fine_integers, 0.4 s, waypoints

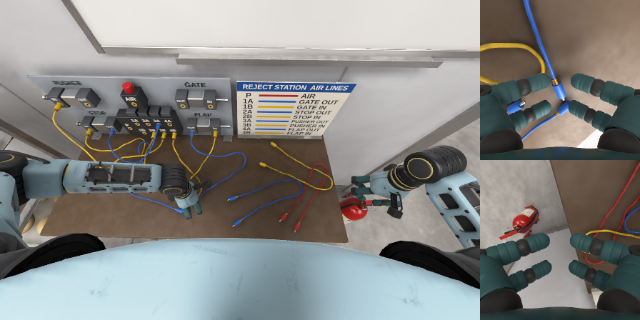R 288 -386 131, 0 0 -100, 29 96 0, 20, tips 19 -18 109, 19 18 109, -19 18 109, -19 -18 109. L 287 180 22, -1 0 -100, -91 -41 0, 20, tips 19 18 109, 19 -18 109, -19 -18 109, -19 18 109. Base. Head 1 62. Camera 116 1 676, 47 1 -88, 2 -100 0
28828,-38619,13096,-4619,-31073,-27,1959,1857,-1786,10910,1857,1792,10892,-1857,1792,10892,-1857,-1781,10902,28658,17973,2186,26404,-17020,-111,1972,1885,1822,10857,1857,-1770,10891,-1857,-1808,10887,-1857,1790,10881,0,0,0,221,10790

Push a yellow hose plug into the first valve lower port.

28798,-38630,13089,-4618,-31071,-36,2039,1857,-1844,10858,1857,1818,10906,-1857,1818,10906,-1857,-1826,10910,29348,17241,-125,26352,-17078,-50,1941,1884,1824,10851,1857,-1750,10875,-1857,-1756,10878,-1857,1797,10872,25,4,-6,215,10784
